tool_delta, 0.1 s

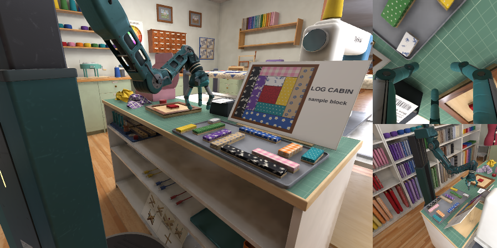R 60 190 870, 3 100 2, -79 1 61, 76, tips 0 -46 153, 39 23 152, -40 23 152. Base. Camera 261, 0 31 95, 100 1 0

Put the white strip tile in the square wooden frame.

R514452504500503510501t500500500i500500500m500500500 B500500500
